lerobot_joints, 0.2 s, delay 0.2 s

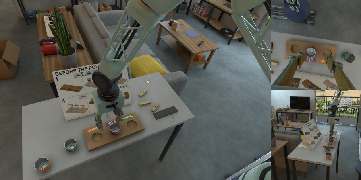R joints -38 45 110 0 24 37, 604 451 123, 0 1 -100, -2 100 1, 82. Torso joints 260. Base. Camera 172 569 872, 59 -33 -73, -41 -91 8
{"j1.pos": -38.1, "j2.pos": 45.4, "j3.pos": 110.4, "j4.pos": 0.2, "j5.pos": 23.8, "j6.pos": 36.7, "grip.pos": 47, "t1.pos": 259.9, "forward.pos": 0.0, "left.pos": 0.0, "turn_left.pos": 0.0}

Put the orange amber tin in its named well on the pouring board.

{"j1.pos": -44.1, "j2.pos": 47.7, "j3.pos": 102.3, "j4.pos": 0.1, "j5.pos": 30.0, "j6.pos": 42.7, "grip.pos": 47, "t1.pos": 259.8, "forward.pos": 0.0, "left.pos": 0.2, "turn_left.pos": 0.0}
